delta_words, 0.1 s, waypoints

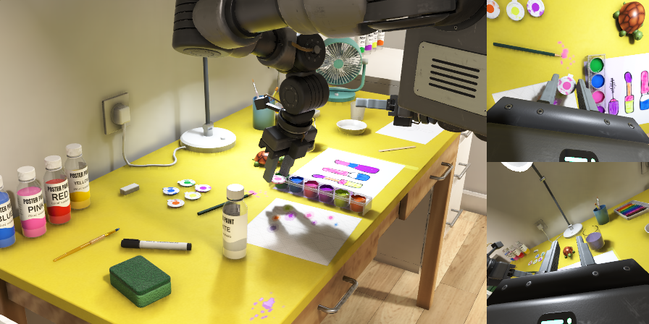R 287 423 1337, -88 7 47, 47 29 84, 33. L 76 524 1158, -21 94 28, 80 0 61, 35. Camera 591, 0 40 92, 100 -1 0

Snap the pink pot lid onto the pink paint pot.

R down 1 tipaway 0 L right 71 up 5 away 1 cw 11 close 9
